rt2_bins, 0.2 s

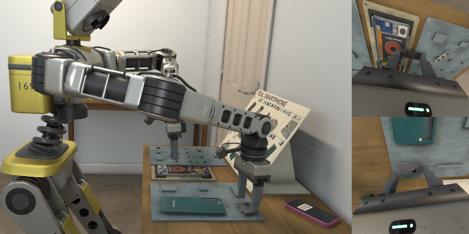R 555 -222 29, 0 0 -100, -23 97 0, 64. L 368 75 50, 11 1 -99, -6 100 0, 52. Base. Camera 308 -992 423, 5 97 -22, 100 -4 5

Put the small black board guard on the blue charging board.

0 128 128 128 128 128 128 106 114 101 123 128 138 128 140 128 128 128
